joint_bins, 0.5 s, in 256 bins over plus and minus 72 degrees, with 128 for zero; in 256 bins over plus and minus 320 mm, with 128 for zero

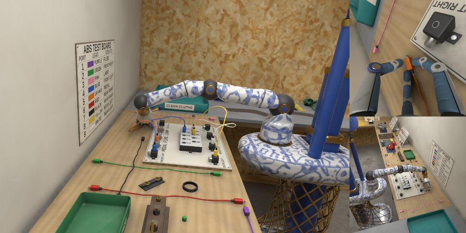R joints 5 77 14 35 -63 79 -71, 706 -194 19, -1 -75 -66, 1 66 -75, 24, tips 0 -20 146, 18 9 146, -18 9 146. Torso joints 519. Base. Camera 524 1164 516, 2 -95 -31, -100 -5 8

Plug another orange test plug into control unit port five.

127 117 128 143 128 126 131 50 128 128 128 128 128 128 128 128 128 128 128 128 128
